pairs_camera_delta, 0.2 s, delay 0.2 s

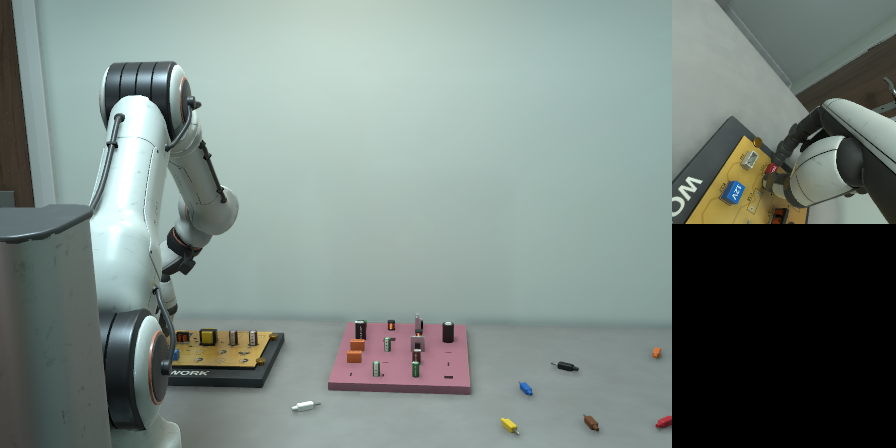R -344 209 1514, 5 89 45, -99 -1 12, 0, tips 31 50 178, 32 84 178, 8 57 91, -14 53 83, -30 54 77. Base. Camera 593, -3 -97 -23

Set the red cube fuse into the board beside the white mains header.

position x=+0 y=+2 z=+0 thumb thumb_x=+0 thumb_y=+3 thumb_z=-1 index index_x=+0 index_y=-3 index_z=-1 middle middle_x=+0 middle_y=+0 middle_z=+0 ring ring_x=-1 ring_y=+0 ring_z=+0 little little_x=+1 little_y=+0 little_z=+0 | base forward=+0 left=+0 turn_left=+0.0
